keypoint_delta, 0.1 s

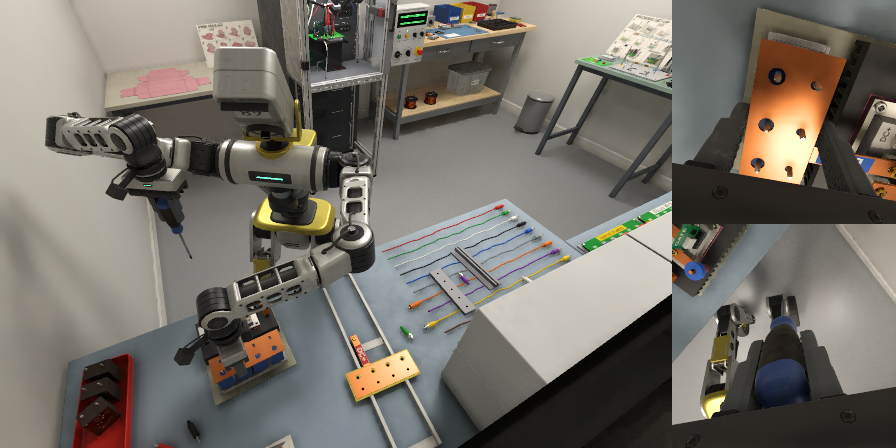R -383 509 559, 0 100 0, -99 0 11, 29. L -221 728 319, -1 100 -1, -48 0 88, 58. Base. Camera 807, 0 69 72, 100 0 0

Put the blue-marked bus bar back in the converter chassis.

R500500500472500503529500497 L500500500505500491495500509
